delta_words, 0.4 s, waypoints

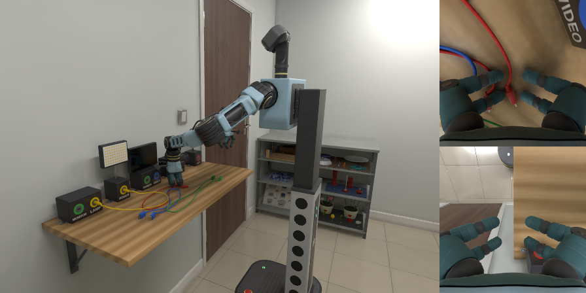R 42 371 1545, 0 100 0, -48 0 -88, 33, tips 19 -25 109, 19 24 109, -19 25 109, -19 -25 109. L -216 477 1193, 1 100 0, -37 1 93, 24, tips 19 20 109, 19 -20 109, -19 -20 109, -19 20 109. Base. Camera 472, 0 22 97, 100 0 0

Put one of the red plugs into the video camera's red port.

R right 0 close 1t500501500i500501500m500500500r500499500 L right 1 down 4 near 1 tipaway 0 close 1t500498500i500502500m500502500r500498500 B500500500
